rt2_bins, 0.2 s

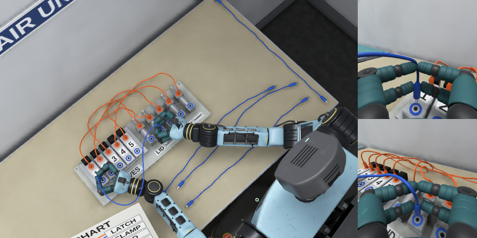R 600 40 110, 90 35 -27, 37 -93 0, 0, tips 19 -6 108, 19 7 109, -19 12 109, -19 -12 108. L 636 325 115, 90 42 8, 42 -91 2, 0, tips 19 7 109, 19 -8 109, -19 -11 109, -19 11 109. Base. Camera 130 343 1703, 24 -22 -94, -76 -64 -4

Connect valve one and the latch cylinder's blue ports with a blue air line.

0 128 128 128 128 128 128 255 128 128 128 128 128 128 128 128 128 128 128 128 128 128 128 128 128 128 255 128 128 128 128 128 128 128 128 128 128 128 128 128 128 128
